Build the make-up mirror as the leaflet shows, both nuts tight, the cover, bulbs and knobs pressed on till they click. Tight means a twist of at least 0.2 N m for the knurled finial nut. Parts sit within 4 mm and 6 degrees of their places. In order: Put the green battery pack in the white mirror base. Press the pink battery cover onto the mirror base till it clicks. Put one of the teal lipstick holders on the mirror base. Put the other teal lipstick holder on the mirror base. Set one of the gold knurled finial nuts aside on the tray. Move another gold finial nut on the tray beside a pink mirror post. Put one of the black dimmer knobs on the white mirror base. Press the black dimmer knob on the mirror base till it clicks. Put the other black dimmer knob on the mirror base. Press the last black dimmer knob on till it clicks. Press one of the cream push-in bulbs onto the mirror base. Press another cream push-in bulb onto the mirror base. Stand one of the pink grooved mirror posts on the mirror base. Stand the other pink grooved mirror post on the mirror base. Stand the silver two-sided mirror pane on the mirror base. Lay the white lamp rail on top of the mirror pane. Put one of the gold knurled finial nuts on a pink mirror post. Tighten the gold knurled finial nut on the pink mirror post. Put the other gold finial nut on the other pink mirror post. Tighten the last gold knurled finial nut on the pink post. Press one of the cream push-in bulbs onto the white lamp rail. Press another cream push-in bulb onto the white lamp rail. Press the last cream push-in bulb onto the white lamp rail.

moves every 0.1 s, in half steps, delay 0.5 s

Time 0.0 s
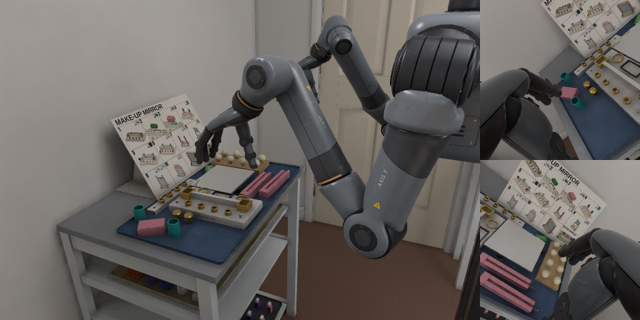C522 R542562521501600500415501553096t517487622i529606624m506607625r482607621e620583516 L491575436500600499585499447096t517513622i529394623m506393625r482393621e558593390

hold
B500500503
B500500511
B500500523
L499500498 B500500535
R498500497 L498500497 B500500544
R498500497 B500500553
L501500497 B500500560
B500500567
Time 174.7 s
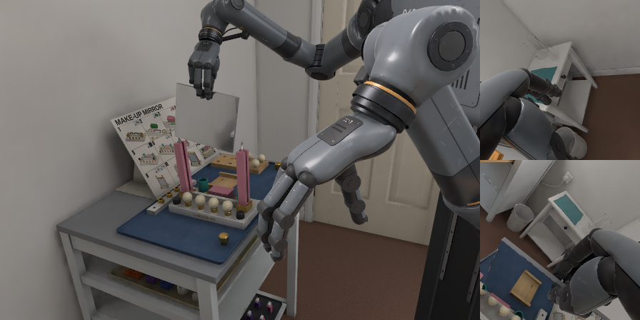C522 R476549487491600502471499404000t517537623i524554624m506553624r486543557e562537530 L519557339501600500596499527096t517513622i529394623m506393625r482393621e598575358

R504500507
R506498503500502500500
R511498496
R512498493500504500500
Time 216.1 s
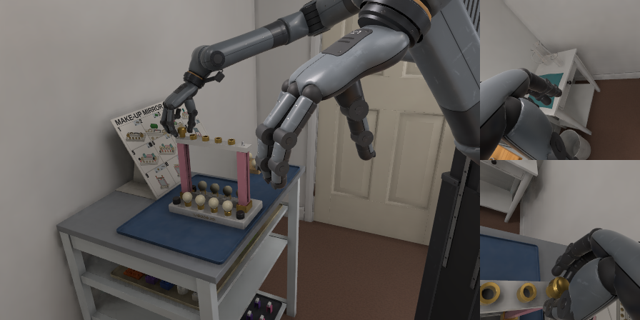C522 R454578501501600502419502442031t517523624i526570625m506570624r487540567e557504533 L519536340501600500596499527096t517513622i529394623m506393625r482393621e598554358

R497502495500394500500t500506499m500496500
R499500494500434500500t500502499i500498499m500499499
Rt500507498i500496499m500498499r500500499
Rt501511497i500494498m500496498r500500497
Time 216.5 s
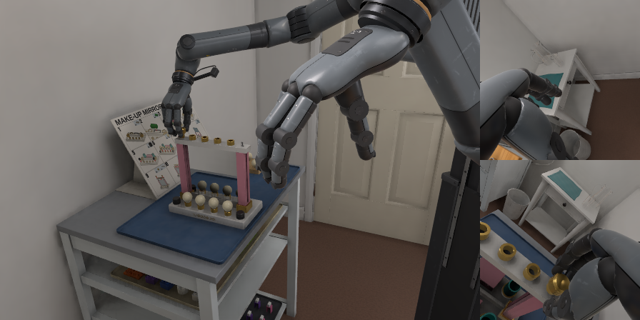C522 R454578502501600501472502404031t517523624i526570625m506570624r487540567e546509526 L519536340501600500596499527096t517513622i529394623m506393625r482393621e598554358

R504496502499506498500t501515496i499492498m500494498
R501498502500546500500t501512497r500500497
R499498498502590499500t502513496i499491497m500494498r500500497
R503496501500610500500t503514496r500500497e607498590
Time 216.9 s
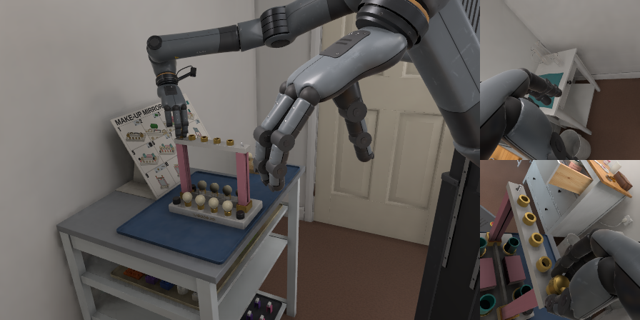C522 R453578501500600500532500405021t517528624i525566625m506566624r487540567e526509509 L519536339501600500596499528096t517513622i529394623m506393625r482393621e598554358

R505498501499610503500t503516495i499491497m500493498r500500497
R504498500499598503500t503517495r500500497
R501498497499586503500t503518494i499490497
R498498497499578503500t503517495r500501498
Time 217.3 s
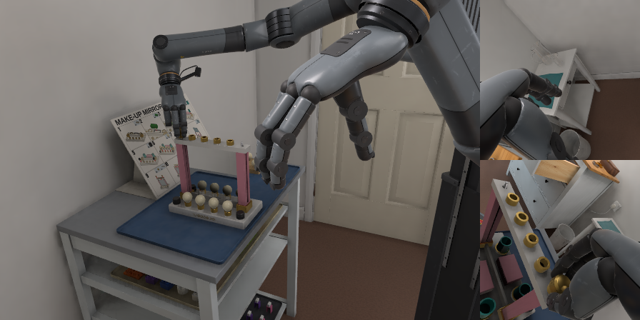C522 R453578501501600501508501400017t516531623i525565625m506565624r487540563e530510513 L519536339501600500596499527096t517513622i529394623m506393625r482393621e598554358

R500498493498576501500t503515496i499492498m500494498r500501498e545514513
R501498495498576501500t503513496m500495498e547560493
R500498500499582503500t503511497i499493498r500501499
R500498500501594502500t503510497i500494498m500496498
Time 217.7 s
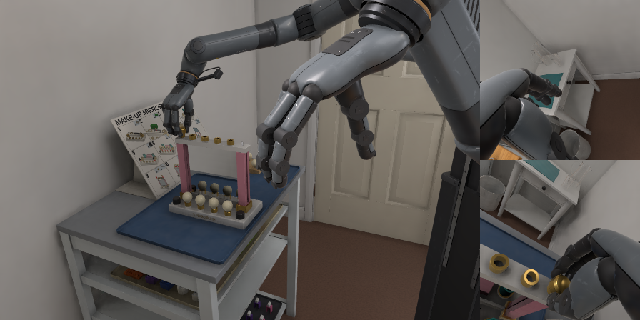C522 R455578502502600502436503424017t516531623i525564624m506564624r487540559e550507529 L519536340501600500596499527096t517513622i529394623m506393625r482393621e598554358

R499498498503604501500t502509498m500497499r500501499
R496498498504610502500t502508498
R496498498502612503500t502510497
R496498498501612502500t502511497m500496499
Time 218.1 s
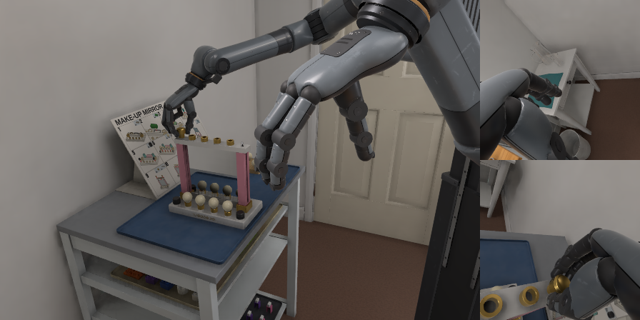C522 R454578501502600500404503472017t516531623i525564625m506565624r487541557e560510532 L519536339501600500596499527096t517513622i529394623m506393625r482393621e598554358

R498498497502612499500m500496498
R499498498502614499500t503512497i499493498m500495498
R499498498502602499500t502509498i500495499m500496499e424512415
R498496497503560498500t500502500i500499500m500499500
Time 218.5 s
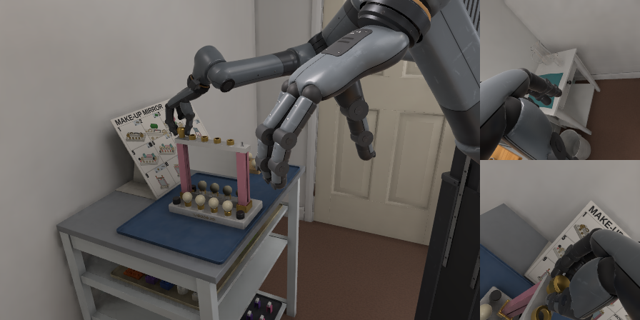C522 R454578501502600500413501549018t516530623i525564624m506565624r486542556e561527522 L519536340501600500596499527096t517513622i529394623m506393625r482393621e598554358

Rt500499500i500501500m500501500
Rt500499500i500501500m500502500
Rt500498500i500502500m500502500
R503498501t500498500i500503500m500503500
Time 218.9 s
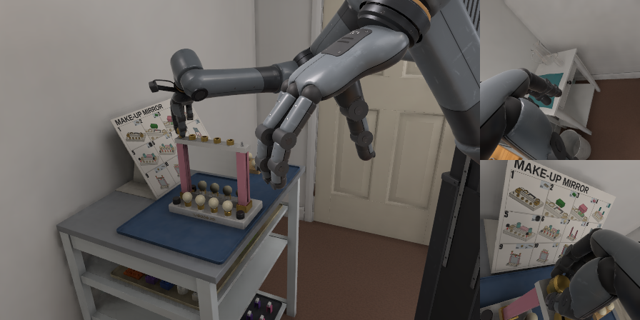C522 R454578500501600499478501598017t517531623i525564624m506565624r486543556e548537503 L519536340501600500596499527096t517513622i529394623m506393625r482393621e598554358

R500500500500502500500t500496500i500504500m500503500
Rm500502500
Ri500501500r500500501
Rt501498500r500499505
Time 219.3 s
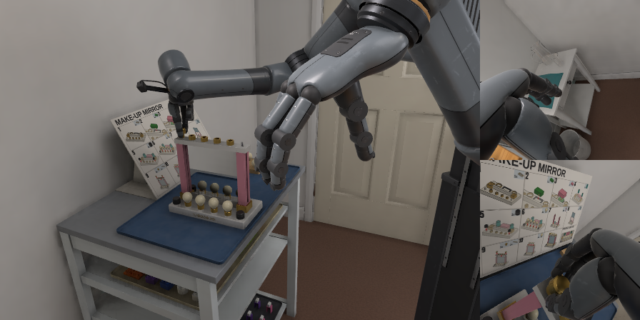C522 R453578500501600500495500600021t516529624i525566625m506567624r486543556e542537497 L519536339501600500596499527096t517513622i529394623m506393625r482393621e598554358

Ri500501500m500501500r500497506
Rr500498507
Rr500499505
Rr500500504
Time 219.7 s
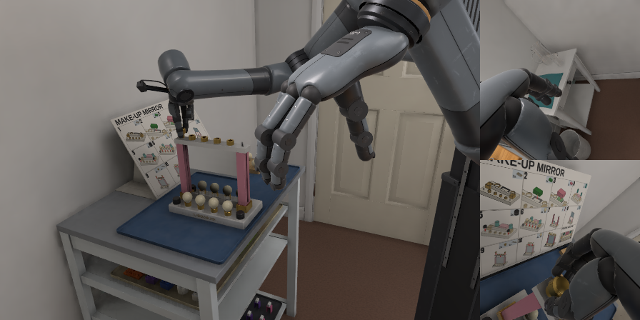C522 R453578500501600500496500600028t516525624i526570625m506569624r486543556e542537497 L519536339501600500596499527096t517513622i529394623m506393625r482393621e598554358

hold
R502498499500488500500
R502496499501448502500r500500501
R500496500501408502500e567488581
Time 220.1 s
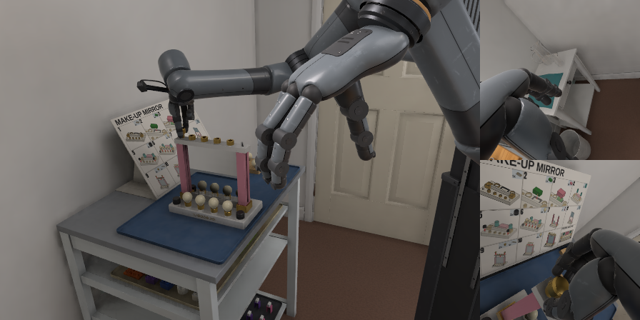C522 R454578500501600500496500600030t517524624i526571625m506570624r487540563e542537497 L519536340501600500596499527096t517513622i529394623m506393625r482393621e598554358

R503498501500390500500
R505498501499386498500
R503498501497388499500e563448583
R502500499498388501500
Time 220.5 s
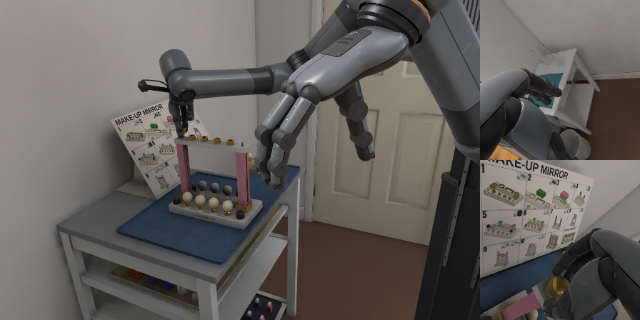C522 R453577500501600501487500599031t517523624i526571625m506570624r487540566e542537498 L519536339501600500596499527096t517513622i529394623m506393625r482393621e598554358

R502500499498388501500
R500500500498394501500t499499500
R501498502498404501500t499498500
R500498504497414499500
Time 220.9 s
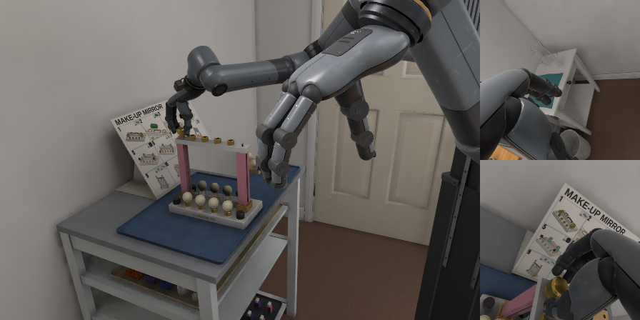C522 R454577500502600501419501558030t517524624i526571625m506570624r487540567e557532515 L519536340501600500596499527096t517513622i529394623m506393625r482393621e598554358

R498498504497420499500
R497498502498422501500
R497496499498420501500
R499496498499414498500
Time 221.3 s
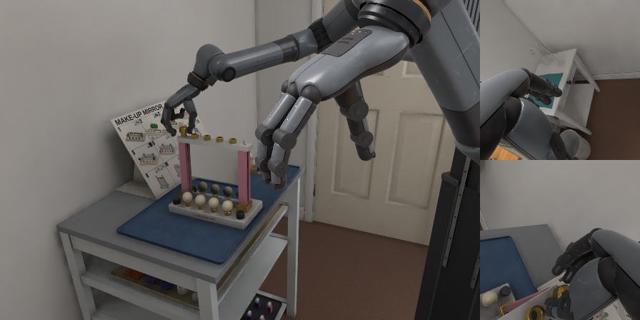C522 R454578500501600502402502480030t517524623i526571625m506570624r487540567e563517530 L519536339501600500596499527096t517513622i529394623m506393625r482393621e598554358

R497498499499400498500
R497500499499390498500t500505500i499494500m500496500
R498502497499388498500
R498502497499408498500t500505500i499494500m500496500
